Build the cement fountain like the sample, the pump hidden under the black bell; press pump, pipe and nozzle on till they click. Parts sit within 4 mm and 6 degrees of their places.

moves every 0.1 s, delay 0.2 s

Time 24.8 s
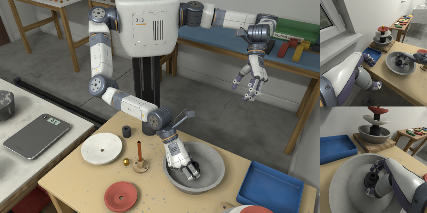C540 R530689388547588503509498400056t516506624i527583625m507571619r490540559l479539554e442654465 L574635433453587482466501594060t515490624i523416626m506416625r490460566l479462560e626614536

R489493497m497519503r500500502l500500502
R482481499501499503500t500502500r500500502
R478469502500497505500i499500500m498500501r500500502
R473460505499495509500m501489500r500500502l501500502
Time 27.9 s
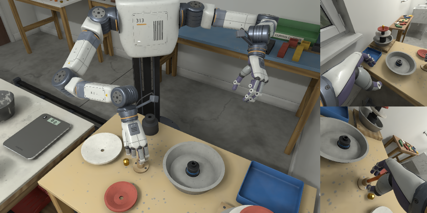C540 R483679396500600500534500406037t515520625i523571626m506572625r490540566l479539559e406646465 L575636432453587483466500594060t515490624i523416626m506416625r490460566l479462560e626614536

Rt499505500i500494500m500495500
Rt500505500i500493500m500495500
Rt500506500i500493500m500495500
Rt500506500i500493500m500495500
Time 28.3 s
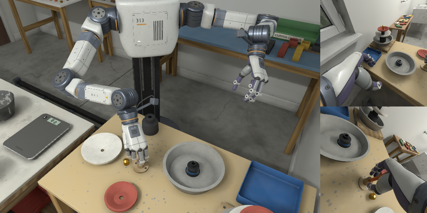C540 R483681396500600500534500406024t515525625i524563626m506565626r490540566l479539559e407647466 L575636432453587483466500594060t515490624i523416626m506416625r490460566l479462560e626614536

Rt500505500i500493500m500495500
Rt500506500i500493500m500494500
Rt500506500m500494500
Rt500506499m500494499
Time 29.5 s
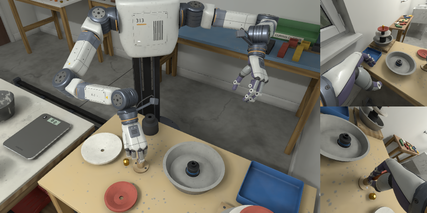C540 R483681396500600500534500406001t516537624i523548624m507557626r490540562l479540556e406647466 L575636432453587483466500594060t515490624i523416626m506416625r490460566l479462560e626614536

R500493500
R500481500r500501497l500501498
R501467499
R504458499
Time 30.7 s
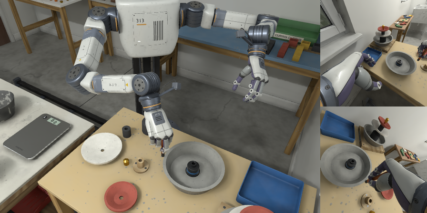C540 R506663392500600501540501409001t516536624i524549625m506556626r490543556l478542551e428636456 L575636432453587483466500594060t515490624i523416626m506416625r490460566l479462560e626614536

R544504493499497500500
R528512495499498500500m499490495
R511514497i499498499
R503509499
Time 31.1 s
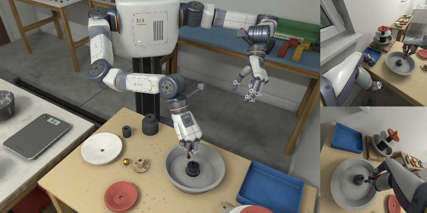C540 R529663389499600501546501411000t515537624i523548625m506557626r490543556l478542551e452630457 L575636432453587483466500594060t515490624i523416626m506416625r490460566l479462560e626614536

hold
hold
hold
hold
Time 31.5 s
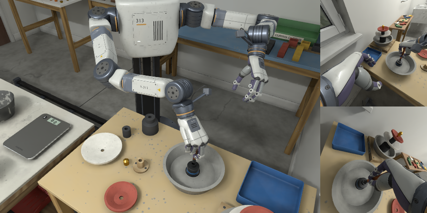C540 R531666388500600500546500411000t516537624i523548625m505556626r490543556l478542551e453631457 L574636432453587483466500594060t515490624i523416626m506416625r490460566l479462560e626614536

hold
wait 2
R500500501t499512496
R500501501499500500500
R500502502498500501500
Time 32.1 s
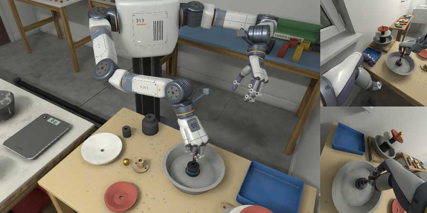C540 R531666388500600500546500411000t516537624i523548625m505556626r490543556l478542551e452631457 L575636432453587483466500594060t515490624i523416626m506416625r490460566l479462560e626614536

R500503502
R500504502498500501500
R500505501
R500505501
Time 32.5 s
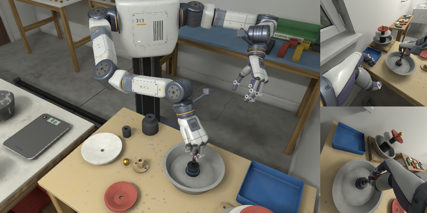C540 R531667389499600498546499411000t515537624i523548625m505556626r490543556l478542551e452632457 L575636432453587483466500594060t515490624i523416626m506416625r490460566l479462560e626614536

R500505500
R500505500
R500505500
R500504500
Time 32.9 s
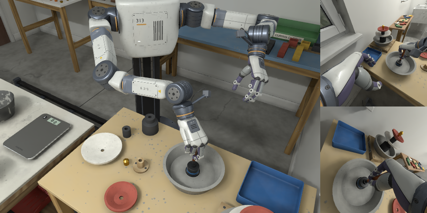C540 R531669389499600497546498411000t515537624i523548625m505557626r490543556l478542551e451633457 L575636432453587483466500594060t515490624i523416626m506416625r490460566l479462560e626614536

R500503500
Rt498512495i500498499m500489494
hold
hold
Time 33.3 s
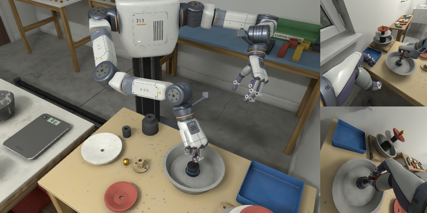C540 R531670389499600497546498411000t515537624i523548625m505556626r490543556l478542551e451634458 L575636432453587483466500594060t515490624i523416626m506416625r490460566l479462560e626614536

R500501500t498512496i499499500
R500503500
R500505500
R500506500
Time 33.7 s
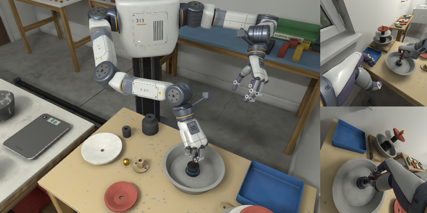C540 R531671389499600497546498411000t515537624i524548625m506556625r490543556l478542551e451634458 L575636432453587483466500594060t515490624i523416626m506416625r490460566l479462560e626614536

R500509500m500491496
R500511500e499501500
R499513500
R499514499
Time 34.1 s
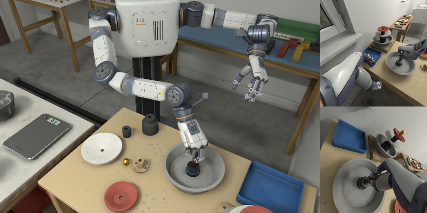C540 R531671389499600496546497411000t515537624i523548625m506556625r490543556l478542551e452635458 L574636432453587483466501594060t515490624i523416626m506416625r490460566l479462560e626614536

R499515500
R499516500
R498517499
R498519499t502514495i499495497m499493497
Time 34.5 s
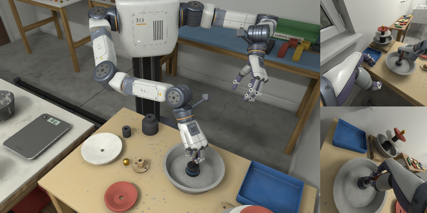C540 R531673389499600496546497411000t515536624i523547625m507556625r490543556l478542551e451635458 L574635432453587482466501594060t515490624i523416626m506416625r490460566l479462560e626614536

R498521499502500501500
R498523499
R498525499
R498527499
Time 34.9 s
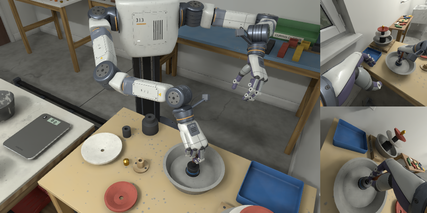C540 R531673389500600496547496412000t515537624i523546623m506556625r490543556l478542551e452635458 L574635433453587482466501594060t515490624i523416626m506416625r490460566l479462560e626614536

R501503497501500500500
hold
hold
Ri499497499m500494498
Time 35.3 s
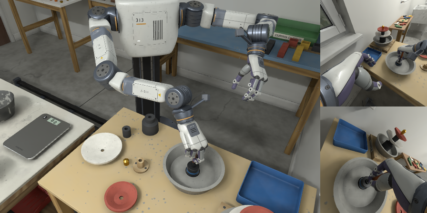C540 R531673389500600497547498412000t516536624i523546623m506556625r490543556l478542551e452635458 L574636432453587482466501594060t515490624i523416626m506416625r490460566l479462560e626614536

Rm500495498
hold
Rt500514495
Rt500507498i499499500m500497499
Rt500499500i500501500m500501500
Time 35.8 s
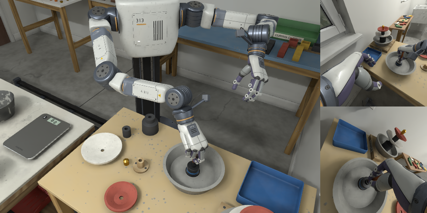C540 R531673389500600497546497412000t516535624i523545623m506555625r490543556l478542551e452635458 L574636432453587483466500594060t515490624i523416626m506416625r490460566l479462560e626614536

R501503499t500498500i501503500m500503500
R501502499t500496500i501505500m500505500
R494499496t500489499i503519501m500511500r500499502l500499502
R485495491t499475499i501530501m500522500r501497503
R474492494500500499500t499468500i502534502m500531501r500498506l501498505
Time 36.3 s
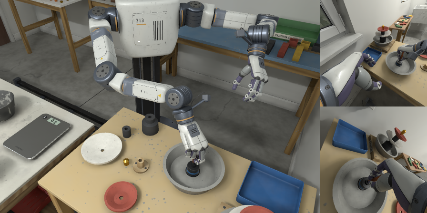C540 R532673389500600497546497411006t516532624i524548623m506558625r490543556l478542551e452635458 L575636432453587483466500594060t515490624i523416626m506416625r490460566l479462560e626614536

R467491503501501497500t499476500i500530501m500526500r500499504l500499504
R464493519503502494500t500489500i498519500r500500503l500500503 L499500500
R464494535505503491500r500500502l500500502e443521505
R464497547506503489500r500500502
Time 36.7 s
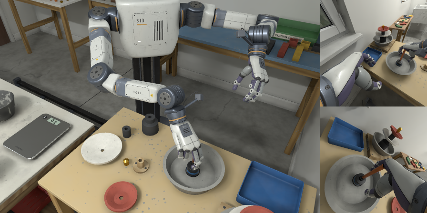C540 R524671387501600497546497411070t515502624i526585626m507589626r490540562l478540556e444636457 L575636432453587483466500594060t515490624i523416626m506416625r490460566l479462560e626614536

R464497551506503489500r500500502
R465498550506503489500r500500502l501500501
R466498550507503489500r500500502
R466499550507502489500
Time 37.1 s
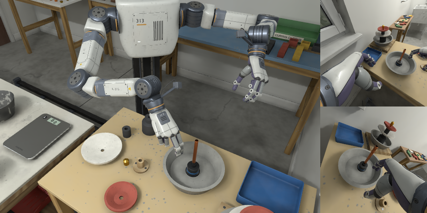C540 R508668406517599503541496409080t515499624i524594625m507594625r490540564l478540558e416648463 L575636432453587483466500594060t515490624i523416626m506416625r490460566l479462560e626614536

R465498551507502489500l500499501e448513530
R465498550507503489500e449509533
R466498550507503489500e450505535
R471499544506502490500
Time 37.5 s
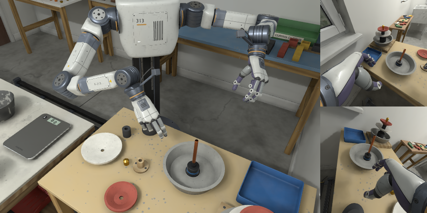C540 R497668424530595509538497408080t515499624i524594625m507594625r490540566l479540559e401653472 L575636432453587483466500594060t515490624i523416626m506416625r490460566l479462560e626614536

R476499536505502492500
R486499521503501495500
R494500509
hold
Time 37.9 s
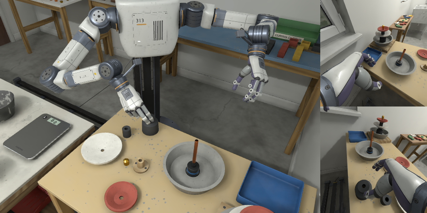C540 R486667441543589514534499406080t515499624i524594625m507594625r490540566l478539559e383654485 L575636432453587483466500594060t515490624i523416626m506416625r490460566l479462560e626614536

hold
hold
hold
hold
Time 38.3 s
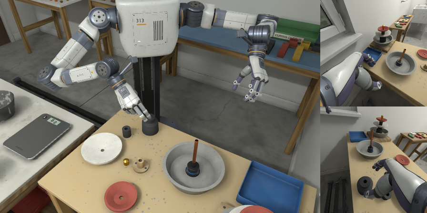C540 R484667444544588516534499406080t515499624i524594625m507594625r490540566l478539559e381654487 L575636432453587483466500594060t515490624i523416626m506416625r490460566l479462560e626614536

hold
R504508502501500499500t500507500i500492500m500493500
R507516504t500512500i500488500m500488500
R510522505t499512500i500488500m500488500
R511522505t499511500i500488500m500488500
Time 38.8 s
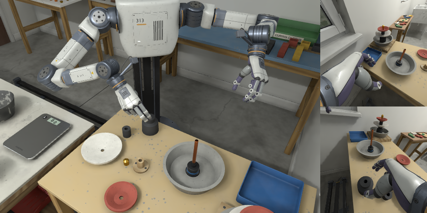C540 R485668444545588516534500406072t516503624i524590625m507590625r490540566l478539559e381654487 L575636432453587483466500594060t515490624i523416626m506416625r490460566l479462560e626614536

R510520504t500511500i500488500m500488500
R509517503t500510500i500488500m500488500
R505511502t500509500i500495500m500495500
R502504501t500499500i500499500m499500500
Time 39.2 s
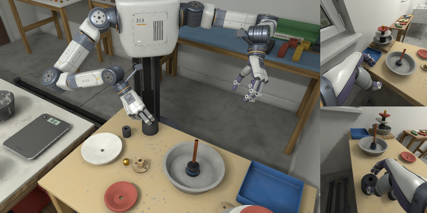C540 R489676446545588516534500406042t515517624i524574625m507574625r490540566l478539559e384659489 L575636432453587483466500594060t515490624i523416626m506416625r490460566l479462560e626614536

Rt501506499i500498499m500498499r500500499
Rt502512498i499494499m500493498r500500497l501500497
Rt502517496i499492498m500491497
Rt502516497r500500497
Rt501517496i499490498m500490497r500500497l501501498
